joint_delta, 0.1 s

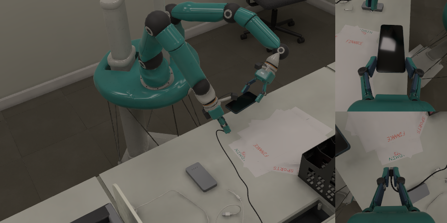R joints 35 17 130 17 1 99, 421 -394 121, 43 1 -90, 38 -91 17, 10. L joints -20 78 50 30 76 64, 498 -168 122, -47 -60 -65, -79 62 0, 71. Torso joints 541. Camera 581 -1623 1276, -24 72 -65, 97 25 -8

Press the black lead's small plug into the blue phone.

R518500484642586290490 L500500500501501499489
